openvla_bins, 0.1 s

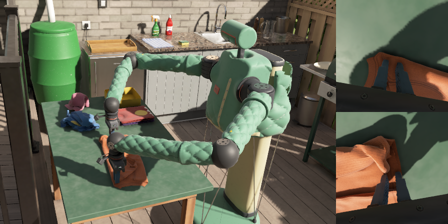R -328 147 2026, -7 90 44, -41 -43 81, 15. L -247 321 1670, -6 90 44, -41 -42 81, 16. Base. Camera 1856, 7 -90 -44

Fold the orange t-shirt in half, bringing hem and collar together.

128 129 128 128 128 128 32 128 128 128 128 128 128 36 128 128 128
